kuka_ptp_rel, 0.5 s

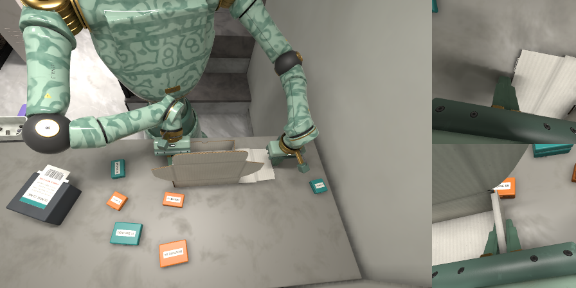R joints 80 21 -111 117 70 -120 165, 441 -99 26, 60 -21 -77, -33 -94 0, 9. L joints 56 33 -51 80 93 -117 53, 542 250 14, 1 -1 -100, -33 -94 1, 0. Torso joints 319. Base. Camera 710 -129 685, -41 27 -87, 42 90 8

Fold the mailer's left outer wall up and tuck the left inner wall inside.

R: PTP_REL {A1 0.00, A2 0.03, A3 -0.01, A4 0.06, A5 -0.01, A6 -0.02, A7 0.03}
R: GRIP(6.4)
L: PTP_REL {A1 1.21, A2 0.13, A3 -1.09, A4 2.85, A5 2.65, A6 -2.56, A7 4.38}
L: GRIP(0.3)
